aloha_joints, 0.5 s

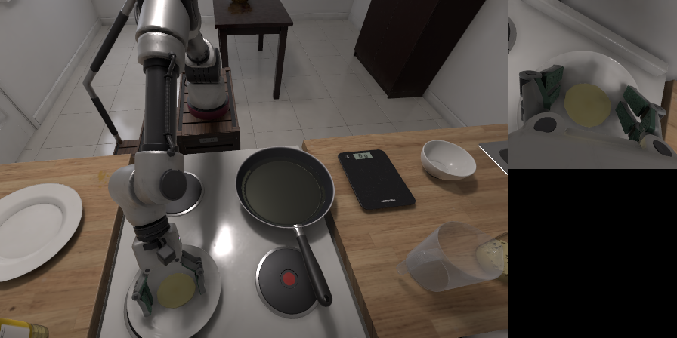R joints 96 40 84 37 21 130, 184 -845 41, 15 -64 -75, -97 -24 0, 98. Camera 318 -975 609, 11 62 -78, 99 -14 3
[1.669, 0.694, 1.463, 0.651, 0.365, 2.261, 0.87]

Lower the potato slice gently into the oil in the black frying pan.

[1.671, 0.701, 1.464, 0.667, 0.360, 2.243, 0.87]
